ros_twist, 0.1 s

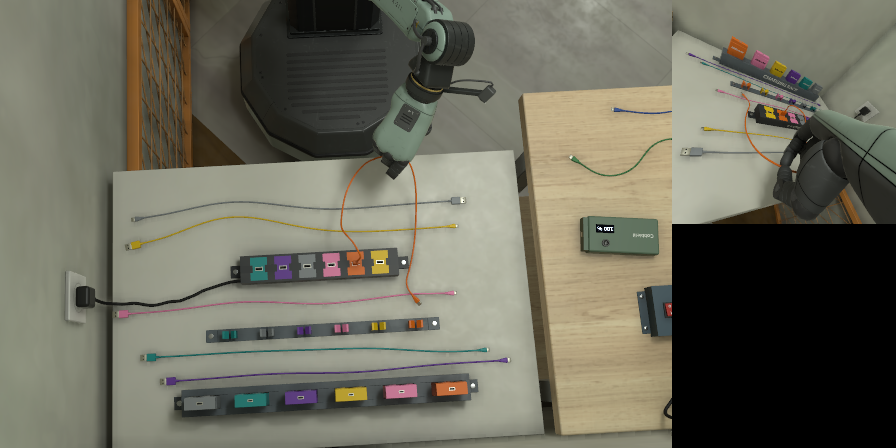R 524 92 936, 6 -3 -100, 81 -58 6, 0, tips 22 48 129, 25 64 131, 8 54 77, -14 51 68. Base. Camera 913 -55 2269, -20 1 -98, 5 100 0

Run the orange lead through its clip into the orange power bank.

twist: {linear: {x: 0.016, y: -0.013, z: 0.119}, angular: {x: -0.18, y: -0.27, z: 0.64}}
gripper: {position: 0.001}
thumb: {thumb_x: 0.000, thumb_y: 0.000, thumb_z: 0.000}
index: {index_x: 0.000, index_y: 0.000, index_z: 0.000}
middle: {middle_x: 0.000, middle_y: 0.000, middle_z: 0.000}
ring: {ring_x: 0.000, ring_y: 0.000, ring_z: 0.000}
cmd_vel: {linear: {x: 0.000, y: 0.000}, angular: {z: 0.00}}
